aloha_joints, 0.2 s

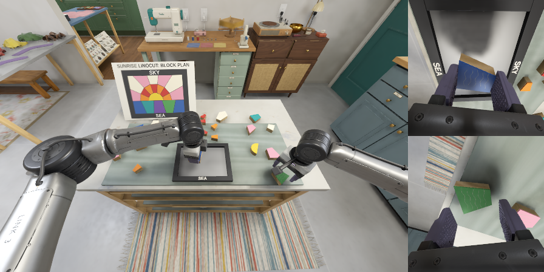R joints 83 64 -90 114 85 -86 103, 464 -323 808, 0 1 -100, 80 61 0, 66. L joints 86 22 -89 97 84 -87 -25, 522 34 835, 5 -4 -100, 98 -17 6, 52. Torso joints 253. Base. Head 0 52. Camera 235 0 1316, 62 0 -78, 0 -100 0
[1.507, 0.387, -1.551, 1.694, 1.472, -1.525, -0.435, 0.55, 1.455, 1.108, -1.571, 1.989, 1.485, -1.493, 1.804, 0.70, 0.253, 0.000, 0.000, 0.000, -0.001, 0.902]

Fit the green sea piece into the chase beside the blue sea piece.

[1.496, 0.270, -1.549, 1.659, 1.469, -1.546, -0.302, 0.49, 1.454, 1.109, -1.571, 1.989, 1.485, -1.492, 1.804, 0.70, 0.253, 0.000, 0.000, 0.000, -0.001, 0.903]
